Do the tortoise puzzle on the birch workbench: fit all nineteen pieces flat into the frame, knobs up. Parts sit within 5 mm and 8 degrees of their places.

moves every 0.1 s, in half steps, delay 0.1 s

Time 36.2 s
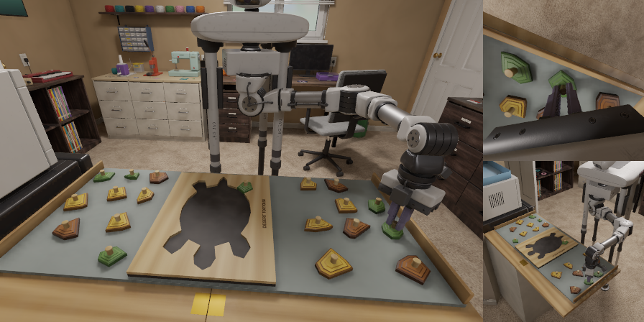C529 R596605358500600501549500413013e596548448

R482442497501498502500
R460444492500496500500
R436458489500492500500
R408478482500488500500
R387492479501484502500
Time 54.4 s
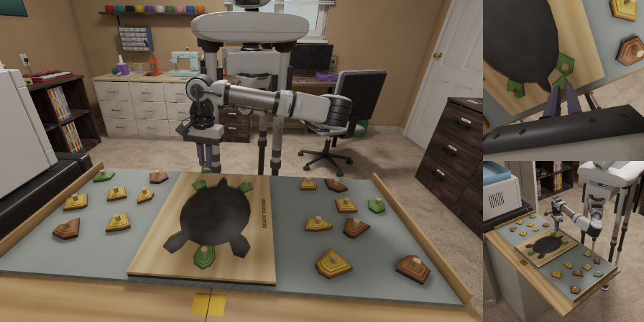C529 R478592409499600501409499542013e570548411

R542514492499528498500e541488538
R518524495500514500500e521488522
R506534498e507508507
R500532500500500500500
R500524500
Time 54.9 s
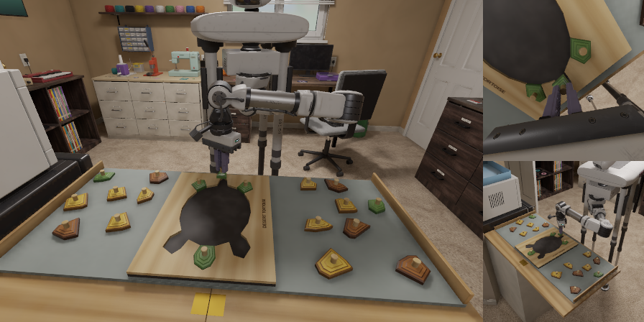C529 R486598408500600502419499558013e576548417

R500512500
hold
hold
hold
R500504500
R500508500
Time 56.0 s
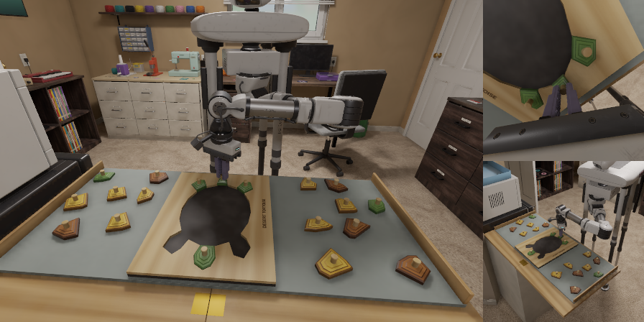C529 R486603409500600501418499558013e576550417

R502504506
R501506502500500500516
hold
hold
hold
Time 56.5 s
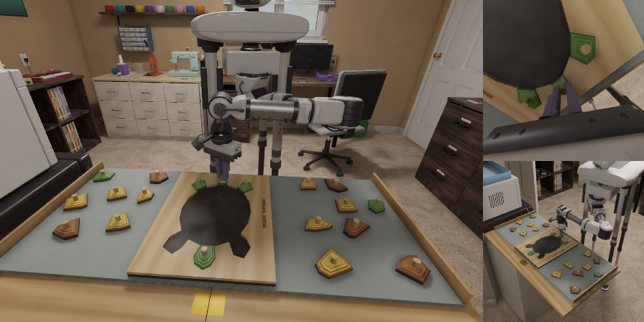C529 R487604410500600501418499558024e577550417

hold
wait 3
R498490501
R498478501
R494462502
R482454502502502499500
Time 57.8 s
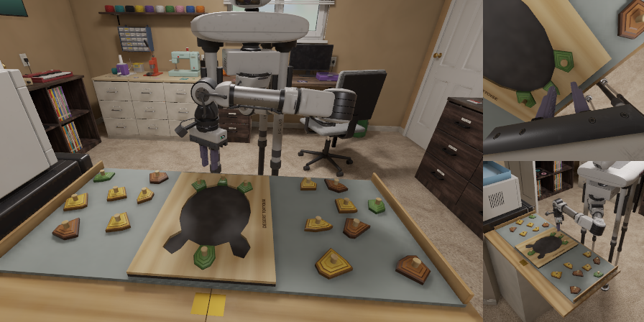C529 R471594411500600501421499562029e557542403

R365500512500512500500
R364500513498512501500
R363500511499512503500
R363500511499510503500
R364498510500512500500
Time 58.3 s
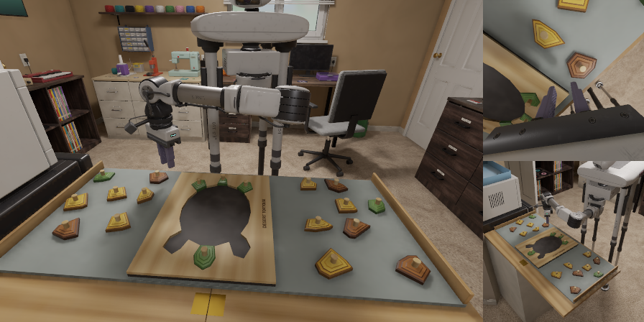C529 R436594414501600501428500569029e520539393

R365500512500512500500
R364500510498512501500
R369502510499510503500
R375502508499510503500
R394510508498510501500
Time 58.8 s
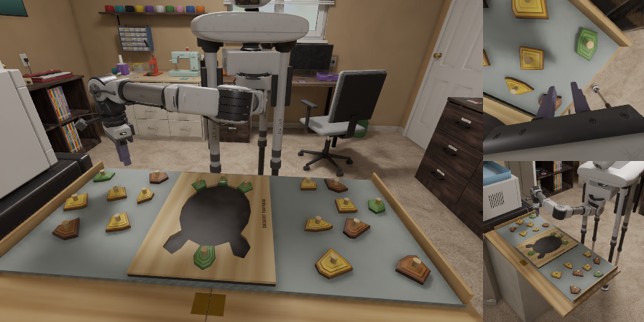C529 R402594417501600501435500576029e486540396

R416516506498508501500
R446518501
R473514498
R489508498
hold
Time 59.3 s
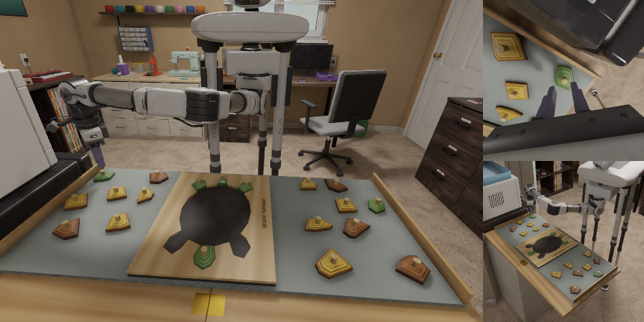C529 R386597418501600500438500579029e474542401

hold
hold
hold
R500510500500502500500
R501520502
R501530502
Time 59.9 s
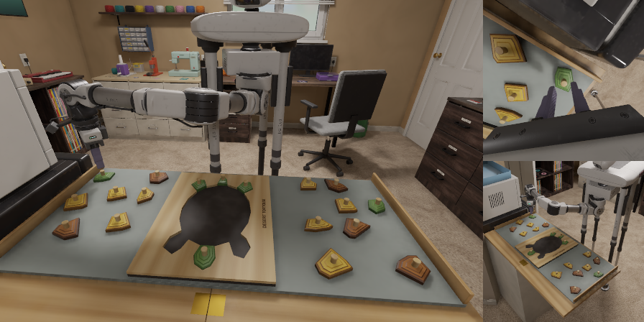C529 R386599418501600500439500579029e474543401

R500532500
R498530501
R500522500
R500512500
hold
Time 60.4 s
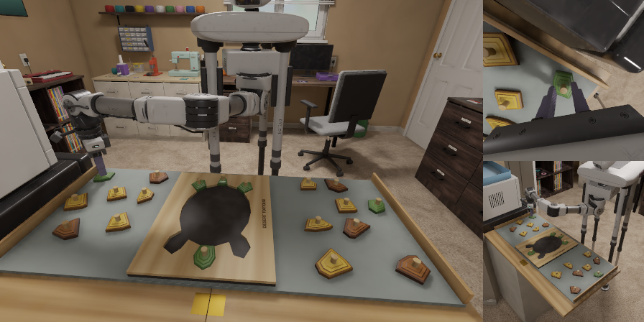C529 R386606418501600500439500579029e474546400

hold
R500500500500500500471
hold
hold
hold
hold
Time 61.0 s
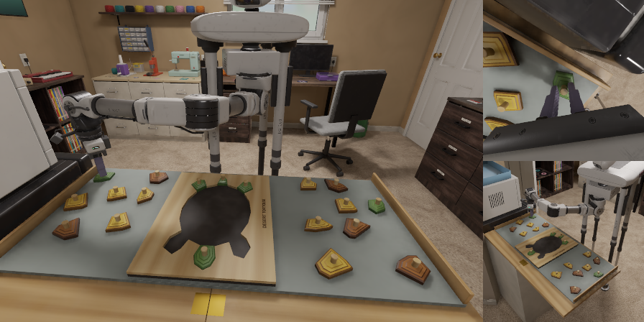C529 R386606418501600500439500579013e474546400

hold
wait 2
R500488500
R500476500
R505454497500498500500
R512444490500496500500
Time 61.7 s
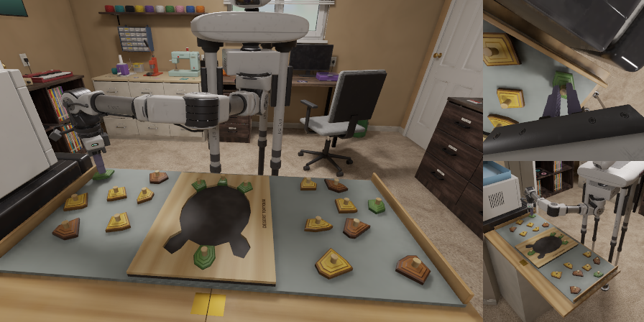C529 R386601418501600500439500579013e474544400

R527446476500494500500
R542462462500490500500
R562480441500484500500
R575492428500480500500
R584500420500480500500
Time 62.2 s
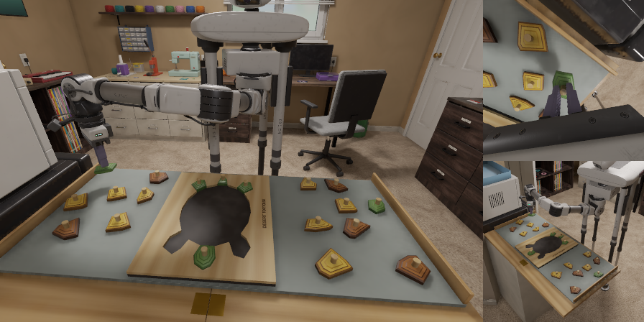C529 R398593407500600500430500572013e488539396

R588500418500480500500
R590500417501478497500
R590500417501478497500
R590500417500478500500
R590500417500478500500
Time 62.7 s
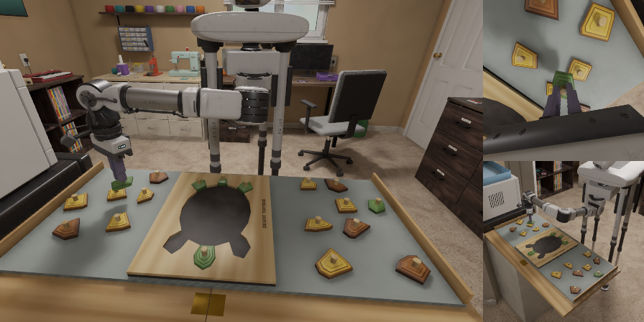C529 R421593386500600501418500557013e511539392

R590500417500478500500
R588500418499478498500
R588500418499478498500
R588500418500478500500
R590500417500478500500
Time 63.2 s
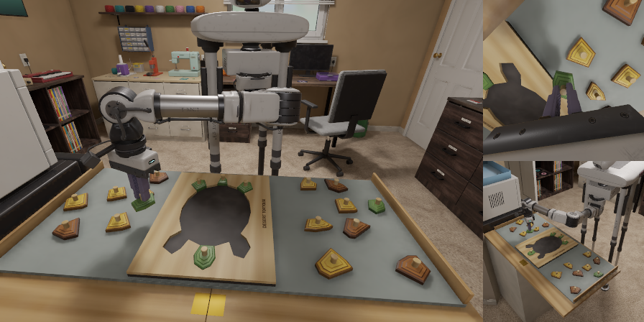C529 R444593365500600501408500540013e529540394

R587500421500480500500
R576500430500482500500
R562502441500484500500
R544506458499488498500
R528514473
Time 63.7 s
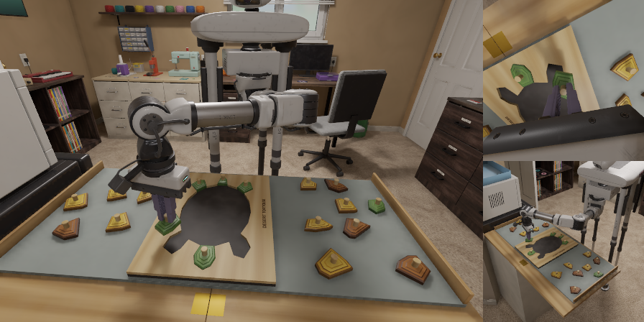C529 R461593348500600501403500526013e538541395

R511526488497498499500
R502536496
R500534500
R500524500
hold
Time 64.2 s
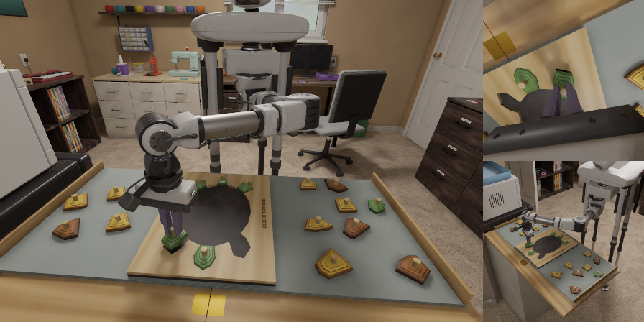C529 R463600346500600500403500525013e539545395

R501504502
hold
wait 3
R497502499
R497506499
R500508500
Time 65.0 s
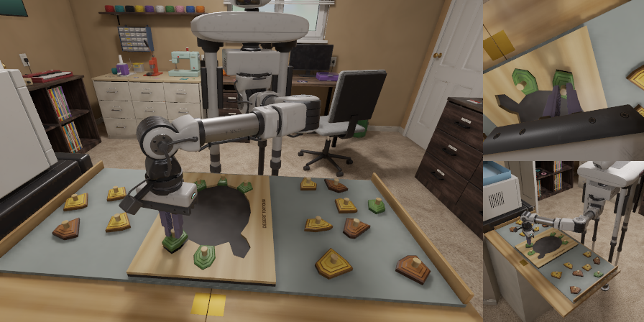C529 R463601346500600500403500525013e539545395

R500506500
R500506500
R500506500
R500508500
R500508500
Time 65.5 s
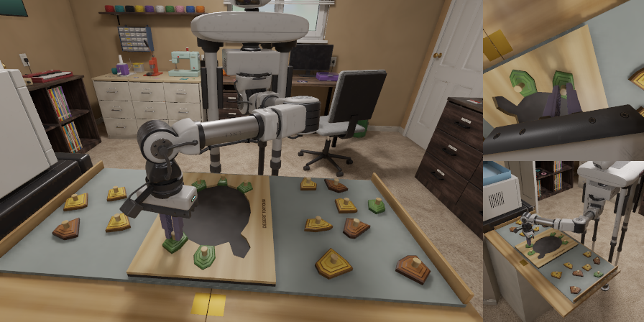C529 R463603346500600500403500525013e539546395

R500506500
R500504500501500502516
hold
hold
hold
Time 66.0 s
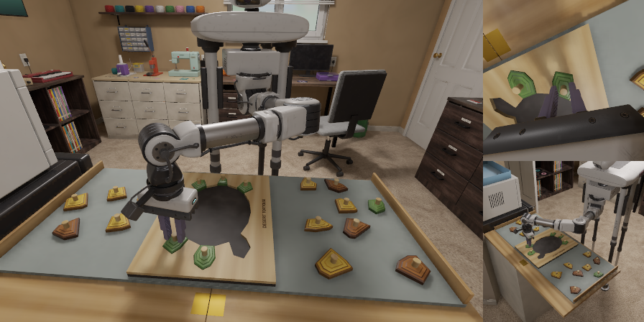C529 R463604346500600501403500525029e539547395

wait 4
R500488500
R502476499500498500500
R506460501500494500500
R515452505500488500500
R538460511502474499500
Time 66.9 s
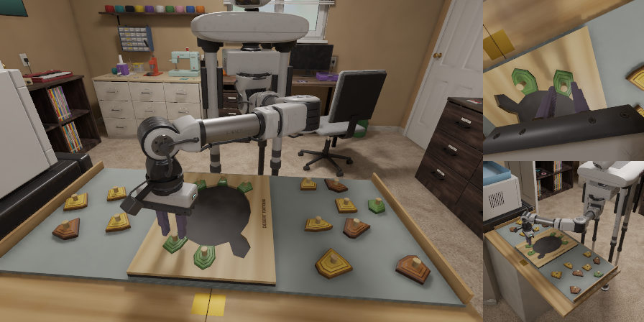C529 R464598347500600500403500522029e540543396

R563478517502458499500
R592492522500438500500
R611498526500422500500
R622500532500412500500
R626500534502410499500
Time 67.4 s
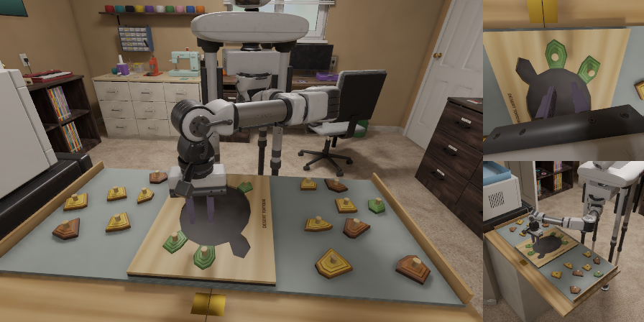C529 R484594352500600500404500473029e560539406

R627500533502408499500
R629500532502408499500
R627500533500408500500
R627500533500408500500
R627500533500408500500
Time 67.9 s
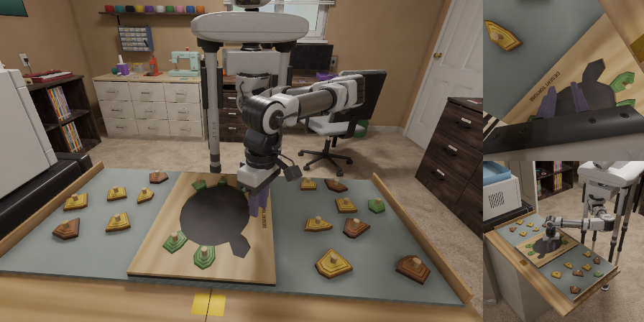C529 R517594360500600500454500411029e582535427

R629500532502408499500
R628500535502410499500
R628500535500410500500
R627500533500410500500
R629500532500408500500
